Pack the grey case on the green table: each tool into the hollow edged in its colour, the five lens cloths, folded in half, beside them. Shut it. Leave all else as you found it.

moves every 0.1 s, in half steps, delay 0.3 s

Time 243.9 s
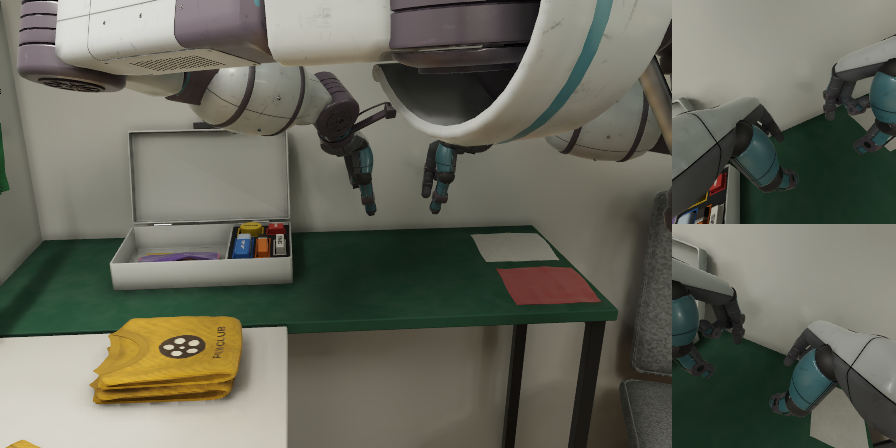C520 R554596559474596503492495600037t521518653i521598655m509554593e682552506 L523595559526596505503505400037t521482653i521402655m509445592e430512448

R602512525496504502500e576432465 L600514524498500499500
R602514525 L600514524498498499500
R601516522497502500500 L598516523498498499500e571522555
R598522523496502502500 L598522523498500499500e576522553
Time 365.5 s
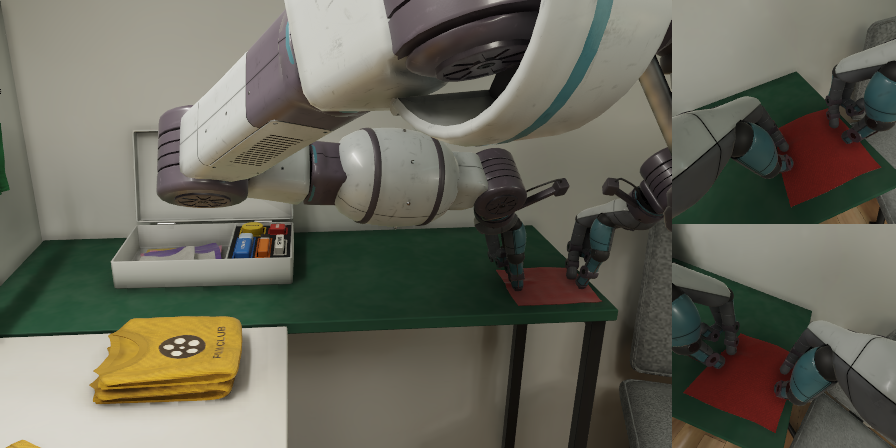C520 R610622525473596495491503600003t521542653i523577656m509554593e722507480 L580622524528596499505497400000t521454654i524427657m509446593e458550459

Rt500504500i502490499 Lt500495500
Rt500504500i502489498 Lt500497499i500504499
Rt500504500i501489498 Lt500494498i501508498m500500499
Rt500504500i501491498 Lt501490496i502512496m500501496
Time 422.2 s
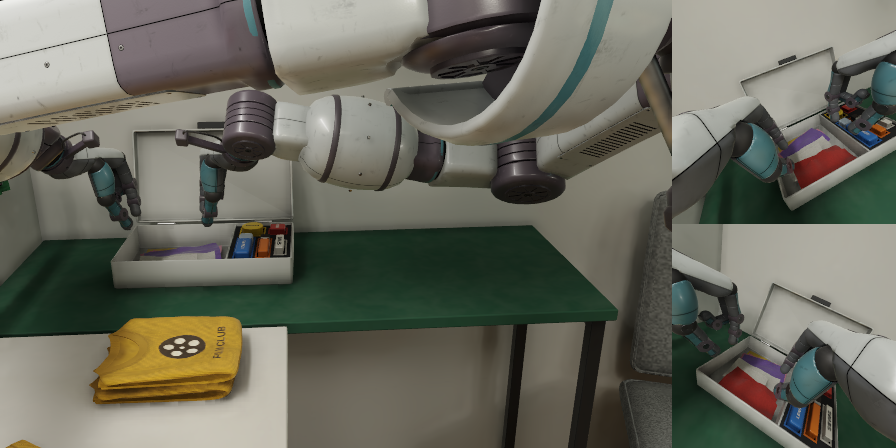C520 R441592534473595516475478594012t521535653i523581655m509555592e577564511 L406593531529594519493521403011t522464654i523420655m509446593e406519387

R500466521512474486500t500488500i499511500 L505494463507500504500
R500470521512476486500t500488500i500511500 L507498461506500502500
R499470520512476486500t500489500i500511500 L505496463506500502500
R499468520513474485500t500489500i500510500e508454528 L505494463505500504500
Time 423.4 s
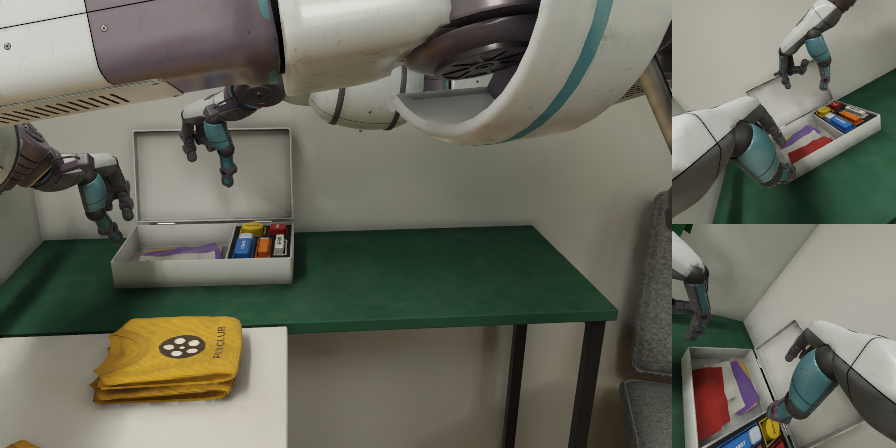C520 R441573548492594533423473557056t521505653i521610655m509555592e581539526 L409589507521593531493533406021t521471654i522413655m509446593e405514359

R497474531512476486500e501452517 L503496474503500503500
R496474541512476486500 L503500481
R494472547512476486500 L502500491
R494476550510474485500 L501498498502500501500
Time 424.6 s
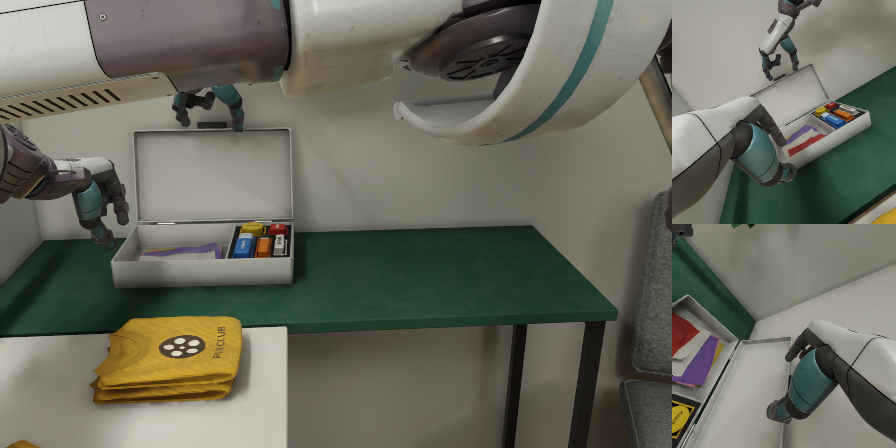C520 R438559575497584555400494503056t521505653i521610655m509555592e578513532 L410588500518592536493537408021t521471654i522413655m509446593e406512350

R498494514503494497500
R499496504501498498500 L500500500
hold
hold
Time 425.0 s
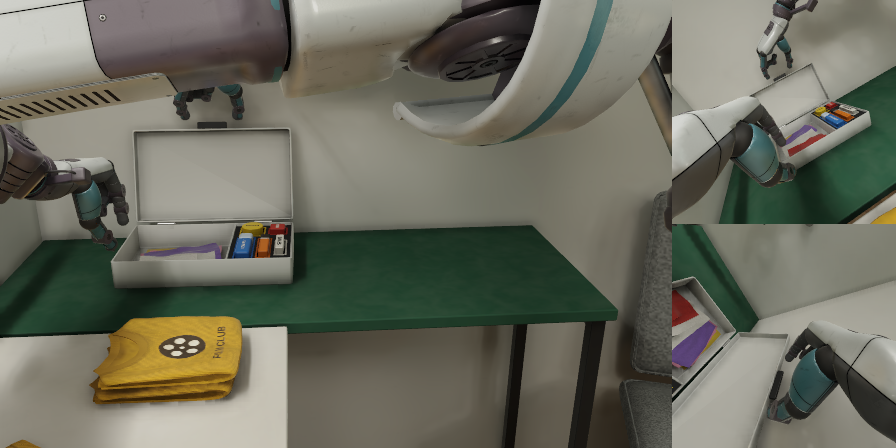C520 R436557582495581558400499493056t521505653i521610655m509555592e576511532 L410588500518592536493537408021t521471654i522413655m509446593e406512350

R500504503t500502500
R500508506t500506500i500497500
R499512507
R498512509500502500500t500505500
R498514509t500503500i500497500
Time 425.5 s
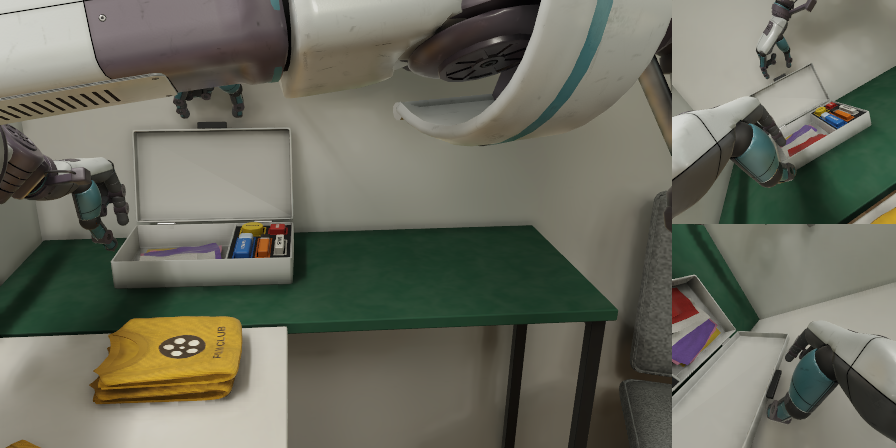C520 R437558582496581558400500493054t521507653i521609655m509555592e576511532 L410588500518592536493537408021t521471654i522413655m509446593e406512351

R498514512500502500500
R498516512i500497500
R499514510500502500500t500502500i500499500
R499512507t501506500i501496500m500500498
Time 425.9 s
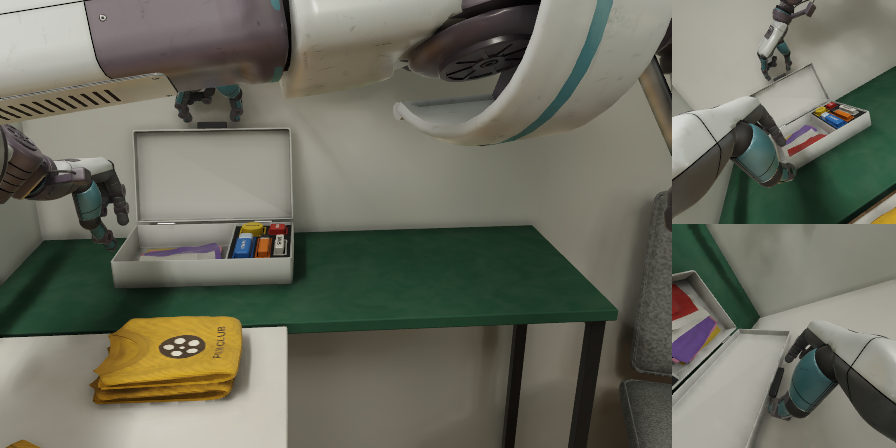C520 R436561584496581558400500494047t521512653i521605655m509555592e575512531 L410588500518592536493537408021t521471654i522413655m509446593e406512351

R499508507t501500500i500499500m500500501
Rt500502500i500497500m499500500
Rt500497500i500501500m500500501
R500502500t500497500
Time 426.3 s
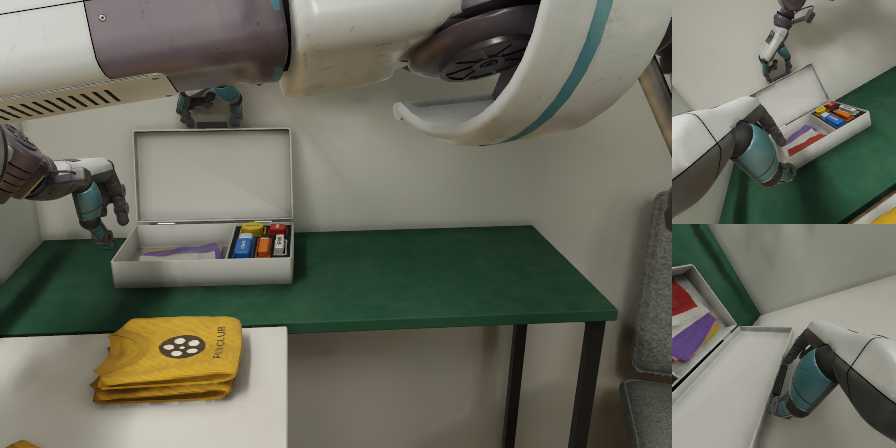C520 R436563586497581558400500495043t522516653i522603655m509555591e573513530 L410588500518592536493537408021t521471654i522413655m509446593e406512351

hold
Rt501497500
hold
Rt501504500i500497500
Rt501505500i500496500
hold
Rt501505500i500495500
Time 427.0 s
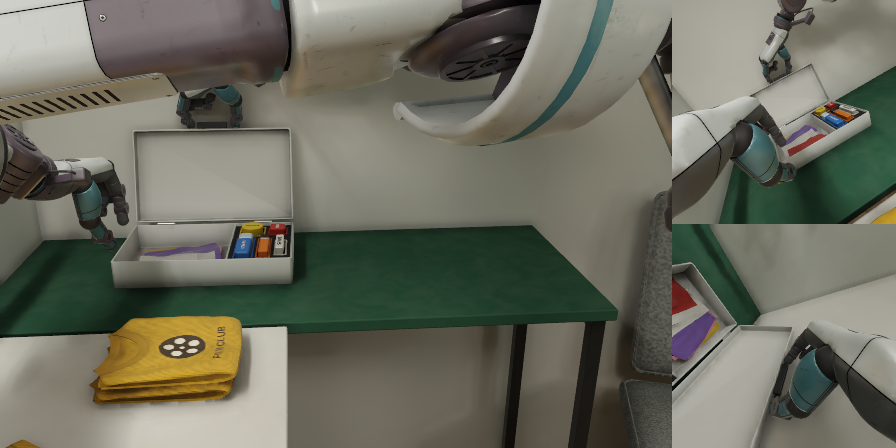C520 R436563586497581559400500495046t521512653i522603655m509555592e573514530 L410588500518592536493537408021t521471654i522413655m509446593e406512351

Ri500495500
Rt501504500i500495500
Rt501504500i500500499
Rt501504500
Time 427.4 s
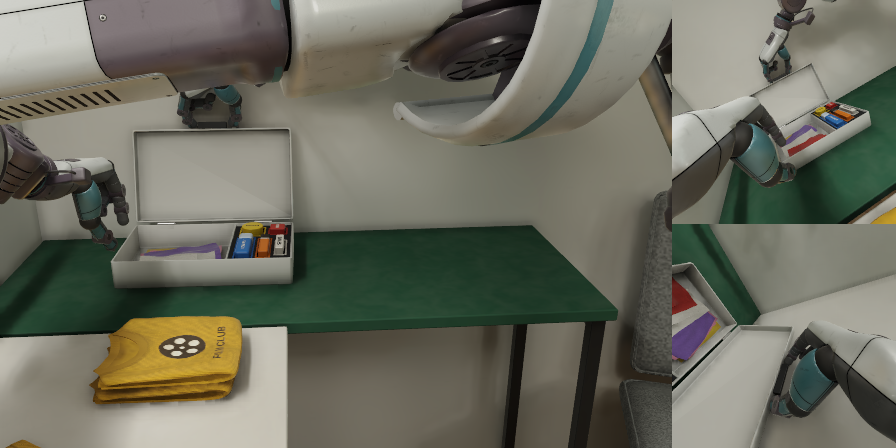C520 R436563586497581559400500495039t521517653i521598655m509555592e573514530 L410588500518592536493537408021t521471654i522413655m509446593e406512351

Rt501501500i500496500
Rt501507499i501489499m500500498
Rt502513498i502482498m500499496
Rt502516498i503482497
Rt502516498i502482497m500500496
Rm500500496
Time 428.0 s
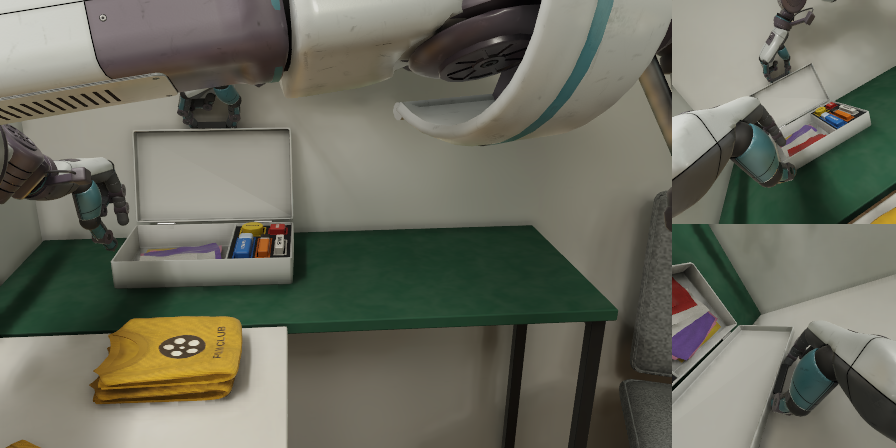C520 R436563586497581558400500495035t520520653i521596654m509554590e573514530 L410588500518592536493537408021t521471654i522413655m509446593e406512351

Rm500500496
Rm500500496
hold
R501500498m500500496
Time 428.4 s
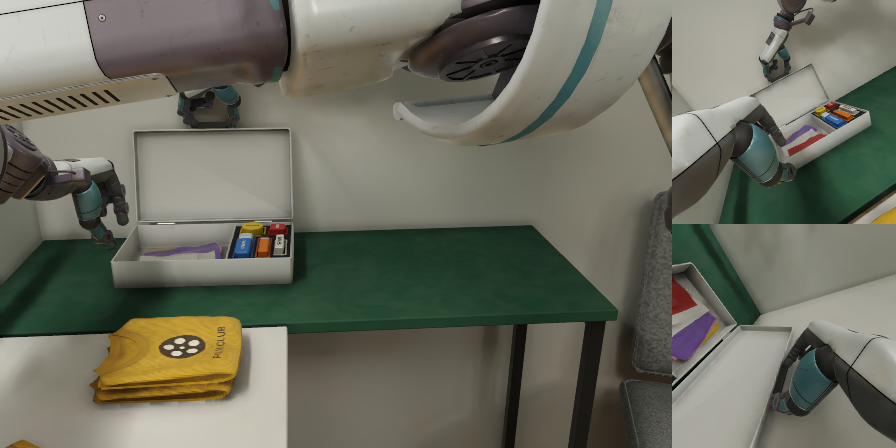C520 R436563586497581558400500495034t520520653i521595654m509554586e573514530 L410588500518592536493537408021t521471654i522413655m509446593e406512351

R502500494
R503498490
R502496486m500501498
R503496481e507492504
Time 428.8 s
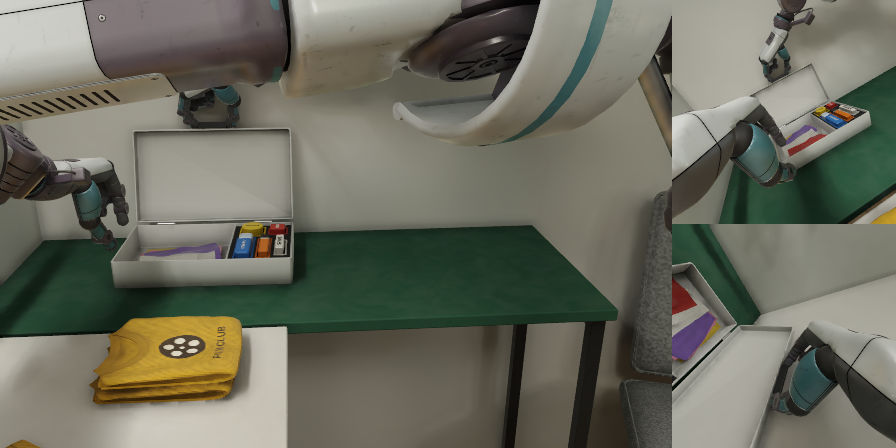C520 R436563586497581559400500495034t520520653i521595654m509554581e573514530 L410588500518592536493537408021t521471654i522413655m509446593e406512351

R503496481
R501496483
R502498486
hold
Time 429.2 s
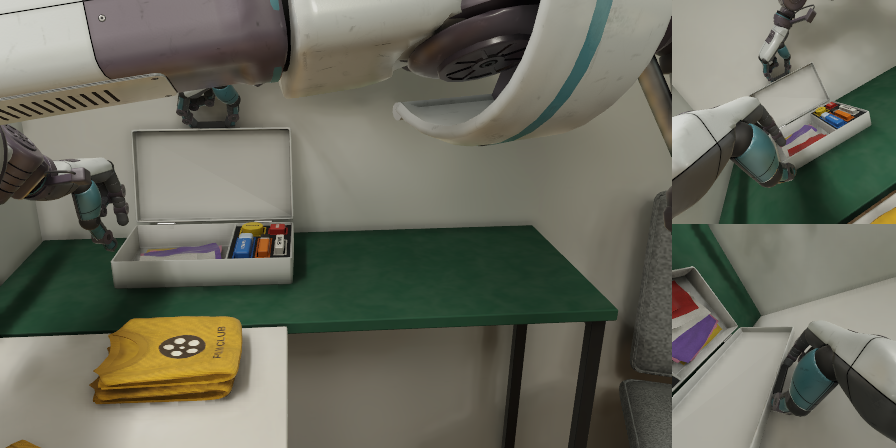C520 R436562582497581559400500495034t520520653i521595654m509555579e575512531 L410588500518592536493537408021t521471654i522413655m509446593e406512351

R501500496
hold
hold
hold
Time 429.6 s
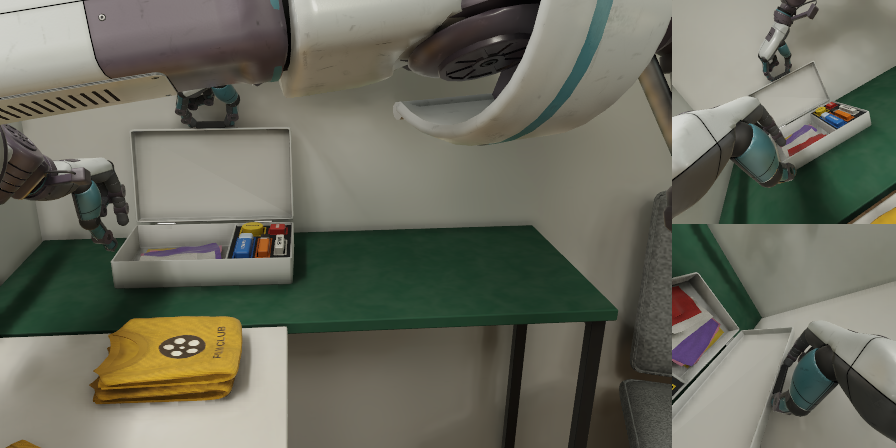C520 R436562581497581559400500495034t520520653i521595654m509555579e575512531 L410588500518592536493537408021t521471654i522413655m509446593e406512351

R502500494500500500500
R502498486
R502498476
R503498469500500500500
R502498463
R504500459500500500500
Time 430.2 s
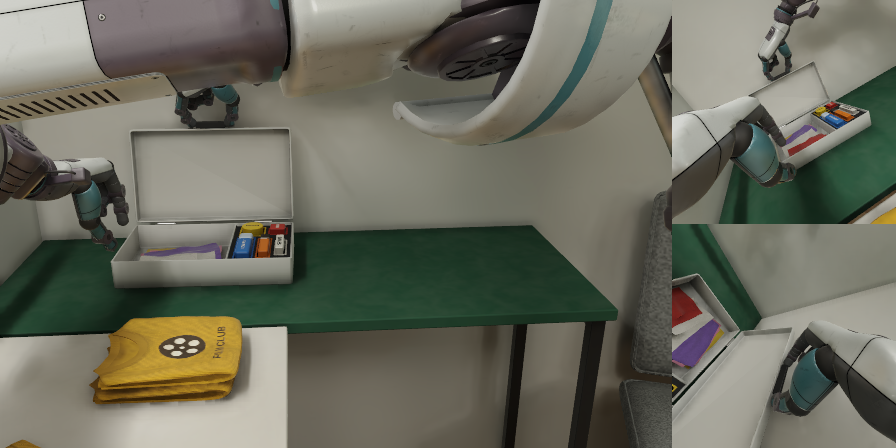C520 R436562579497581559400500495034t520520653i521595654m509555579e576512532 L410588500518592536493537408021t521471654i522413655m509446593e406512351

R503502456503500500500
R503504456
R502506454e506502502
R503508456e504502501
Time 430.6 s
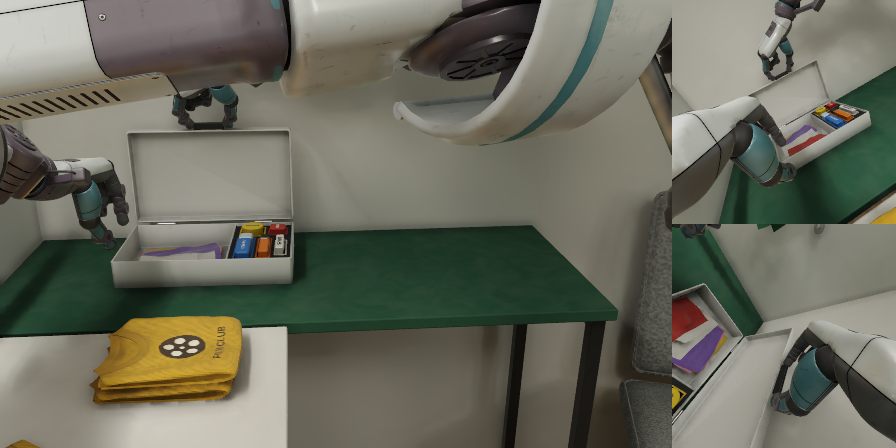C520 R437561571497580560400500495034t520521653i521595654m509555579e578513532 L410588500518592536493537408021t521471654i522413655m509446593e406512351

R503512456e504504501
R503514456501500498500
R502516457
R502518457
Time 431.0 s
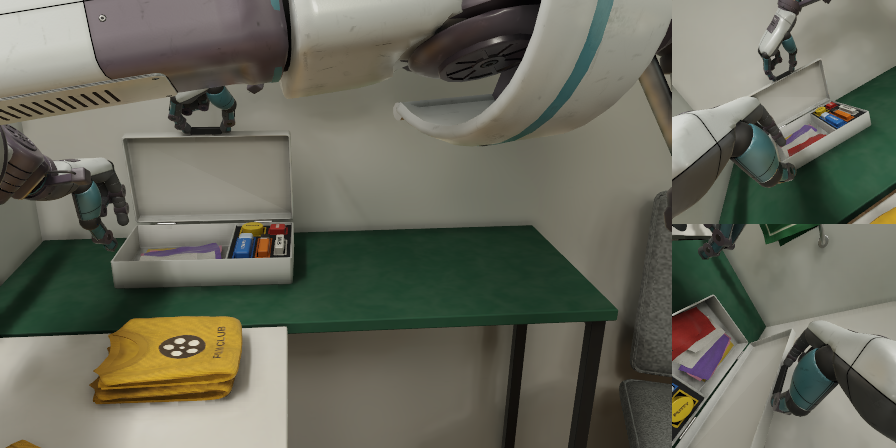C520 R437562561497579561400499495034t520521653i521595654m509555579e579514532 L410588500518592536493537408021t521471654i522413655m509446593e406512351

R502520460500500500500
R502522460
R502522463501500498500
R501524462
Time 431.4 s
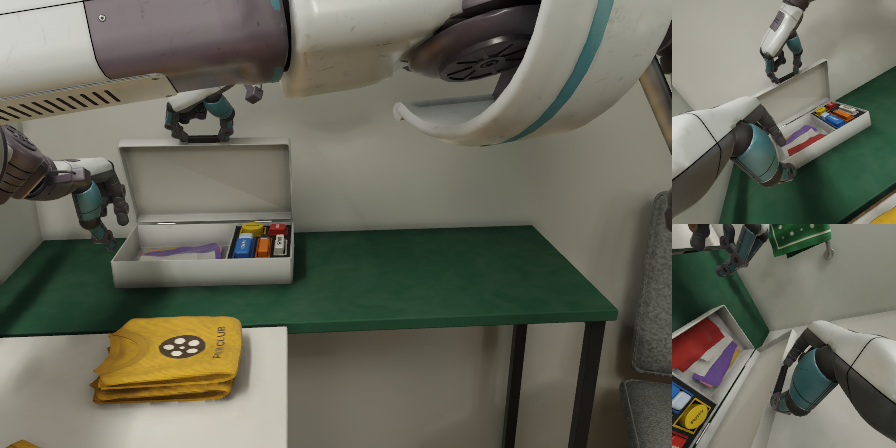C520 R438565551496579562400499495034t521520653i521595654m509555579e579517532 L410588500518592536493537408021t521471654i522413655m509446593e406512351

R502526463501500498500
R502528463501500498500
R503530466e495514496
R501532467503500500500e494514495
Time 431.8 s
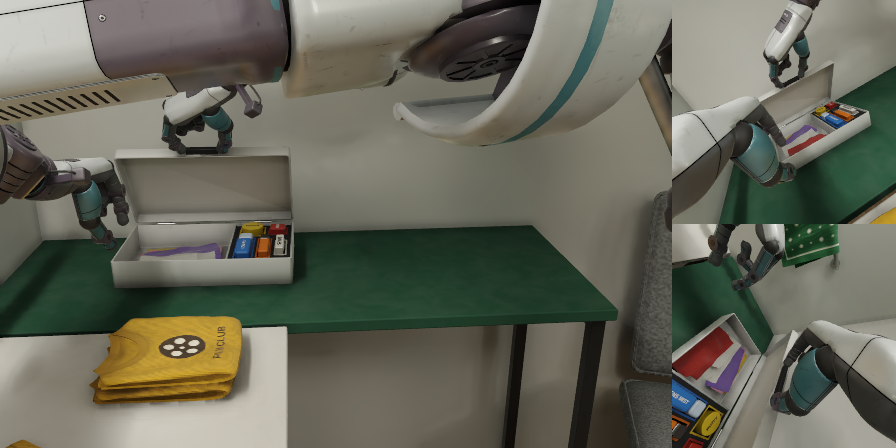C520 R438568544496578562400499495034t521520653i521595654m509555579e578520531 L410588500518592536493537408021t521471654i522413655m509446593e406512351

R502532470
R502534470
R502536473
R502538473
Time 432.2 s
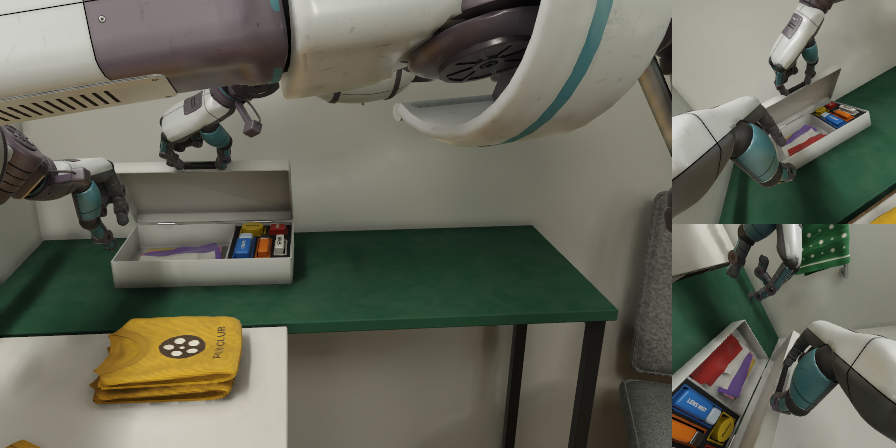C520 R438575536496577564400499495034t521520653i521595654m509555579e577524530 L410588500518592536493537408021t521471654i522413655m509446593e406512350

R502538476503500500500
R501540477
R502542478e495520491
R503542481
